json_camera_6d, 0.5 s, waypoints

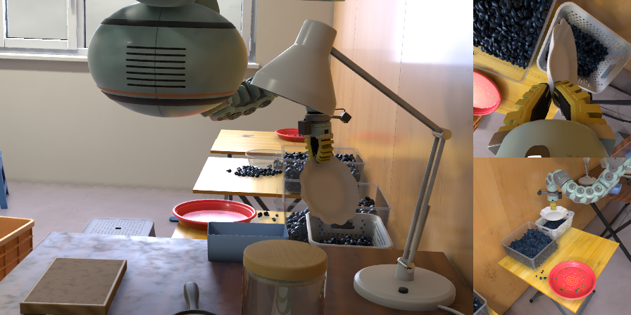R 221 2 1831, 5 99 16, 52 11 -85, 2. Camera 646, 4 -98 -21
{"arm": {"position": [0.221, 0.002, 1.831], "rotation": [0.852, -0.125, 0.509, 0.522, 0.115, -0.845], "gripper": 0.002}}

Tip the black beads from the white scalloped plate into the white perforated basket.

{"arm": {"position": [0.224, 0.001, 1.829], "rotation": [0.855, -0.125, 0.504, 0.517, 0.124, -0.847], "gripper": 0.000}}
